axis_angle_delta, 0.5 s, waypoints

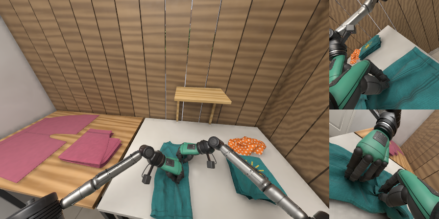R 508 -15 838, 3 23 -97, 15 96 23, 0, tips 15 37 125, 21 50 126, 6 50 126, -13 47 122, -28 49 109. L 408 5 828, 0 -17 -99, -6 98 -17, 0, tips 16 -43 125, 22 -52 126, 6 -50 125, -13 -47 122, -28 -49 109. Base. Camera 119 14 1392, 85 13 -51, 15 -99 -1

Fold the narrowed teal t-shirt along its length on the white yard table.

right position: -0.1 0.2 -0.7; rotation: -1.00 0.09 0.01 1.1; thumb: 0.6 4.1 -2.3; index: -0.3 -2.4 -1.2; middle: -0.1 -1.2 -0.7; ring: 0.0 0.0 0.0; little: 0.0 0.0 0.0
left position: 0.0 0.2 -0.6; rotation: 0.07 -0.09 0.99 0.2; thumb: 0.4 -3.7 -2.1; index: -0.4 2.4 -1.1; middle: -0.1 0.9 -0.5; ring: 0.0 -0.1 0.0; little: 0.0 -0.1 0.0
